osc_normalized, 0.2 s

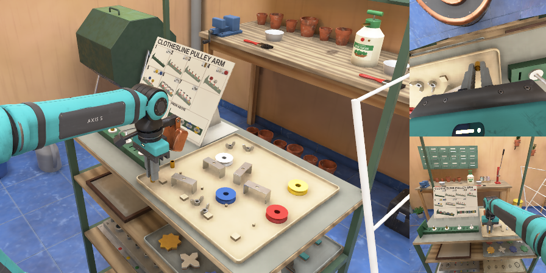R 406 102 40, 0 0 -100, -7 100 0, 13. Camera -21 -685 667, 53 69 -49, 80 -61 2

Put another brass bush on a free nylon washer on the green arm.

[0.043, 0.239, 0.133, 0.000, 0.000, 0.000, 1.00]
